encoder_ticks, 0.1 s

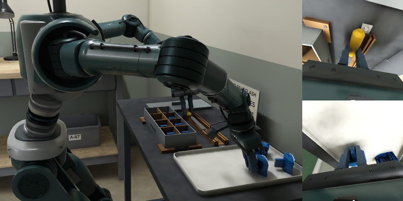R joints 99 55 -124 97 -106 52 -122, 526 -331 27, 32 -5 -95, 15 99 0, 19. L joints 101 30 -129 85 -56 41 123, 519 118 33, 5 -38 -93, 100 -2 6, 18. Torso joints 386. Base. Camera 42 -955 451, 27 92 -30, 96 -28 1
3170,2678,642,3148,843,2636,660,19,3198,2393,575,3021,1409,2514,3445,18,386,0,0,2048

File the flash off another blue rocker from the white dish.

3169,2676,643,3145,845,2636,658,0,3193,2388,572,3016,1407,2512,3446,0,386,0,0,2048
